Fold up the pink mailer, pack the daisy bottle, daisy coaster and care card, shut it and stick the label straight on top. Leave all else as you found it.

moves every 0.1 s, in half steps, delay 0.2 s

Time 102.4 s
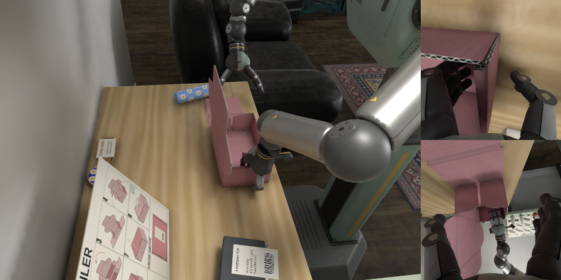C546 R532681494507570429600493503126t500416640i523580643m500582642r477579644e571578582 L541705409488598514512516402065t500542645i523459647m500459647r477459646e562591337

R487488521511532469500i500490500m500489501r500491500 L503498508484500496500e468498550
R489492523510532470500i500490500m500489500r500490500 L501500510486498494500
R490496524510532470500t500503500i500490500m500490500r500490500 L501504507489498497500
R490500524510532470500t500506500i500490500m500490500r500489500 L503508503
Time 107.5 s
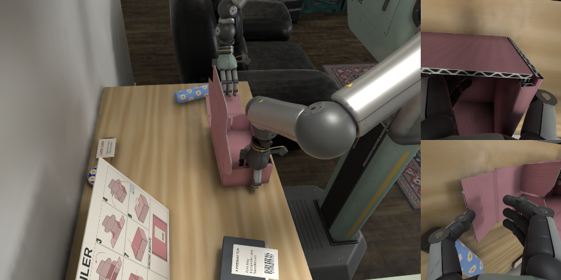C546 R523693510507584447512446417045t500465645i523528647m500528647r477528647e566582578 L541708412495600502513503401066t500542645i523460646m500459647r477459646e554594349

R508482446t500516497
R510488442t500515498
R508494446t500508500
R504500470t500499503 Li500483501
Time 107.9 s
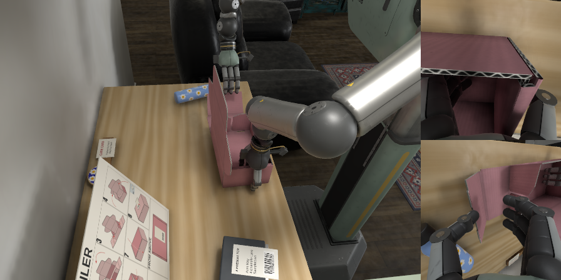C546 R524686503507585447512447416035t500475642i523528647m500528647r477528647e566580578 L541708412494600502513503401066t500542645i523460646m500459647r477459646e554594349

R501502490t500493504
Rt500489505
Rt500486505 Li500485502
Rt500484505 Li500485502
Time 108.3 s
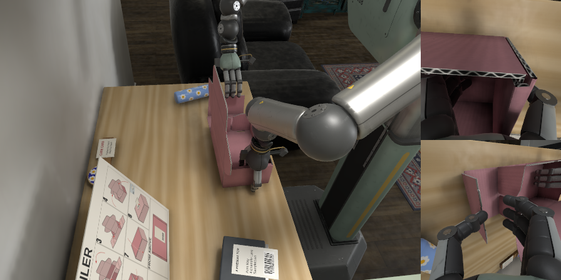C546 R525685496508583445513445418024t500486641i523528647m500528647r477528647e565581577 L541708411495600503513503401066t500542645i523458646m500459647r477459646e554594349

Rt500482504 Li500485502
R500512508t500480504
R497520528t500479504 Li500485502
R494524548t500478504e504496504
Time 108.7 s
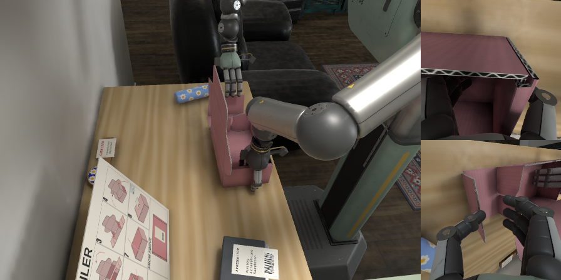C546 R525684496508583445513444418028t500482643i523528647m500528647r477528647e565581577 L541708412494600502513503401066t500542645i523458646m500459647r477459646e554594349

R492520559t500476504
R494512548t500479503 Li500485502
R499502524t500497500
R501498507t500508499
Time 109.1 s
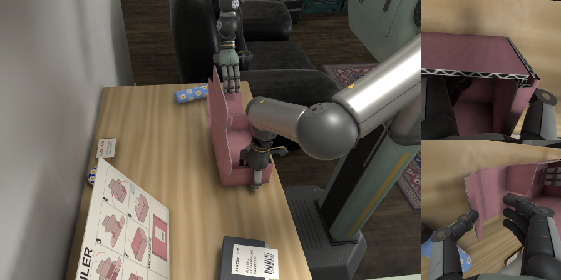C546 R524686506508583445513445418044t500466646i523528647m500528647r477528647e566579579 L541708412494600502513503401066t500542645i523459646m500459647r477459646e554594349

Rt500512499
Rt500509499
hold
hold
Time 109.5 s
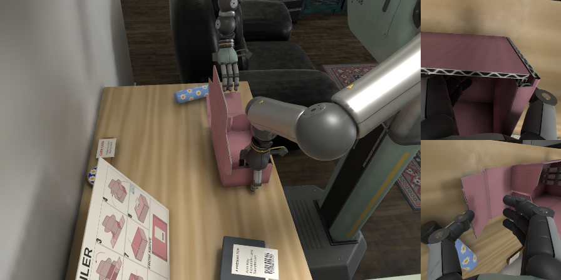C546 R523687509508583445513444418047t500463646i523528647m500528647r477528647e568579580 L541708412495600503513503401066t500542645i523459646m500459647r477459646e554594349

R500500500
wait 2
R506496508500500506500t500499500i500502500m500501500r500502500
R511494517499498510500t500496500i500505500m500505500r500505500
R508502517499500507500t500493500i500508500m500508500r500509500
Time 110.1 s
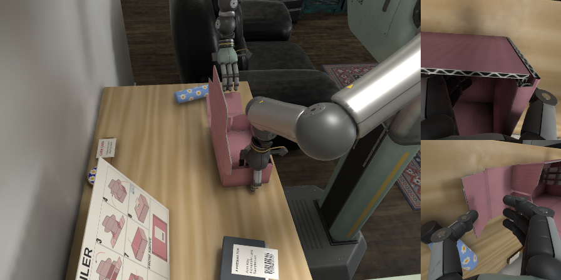C546 R523687509508583445512444418041t500469645i523528647m500528647r477528647e568579580 L541708412495600502513503401066t500542645i523459646m500459647r477459646e554594349

R501516513500500503500t500490500i500510500m500511500r500511500
R499528504t500488500i500512500m500512500r500512500
R500536497t500487500i500512500m500512500r500512500
R501538493t500489500i500510500m500510500r500509500
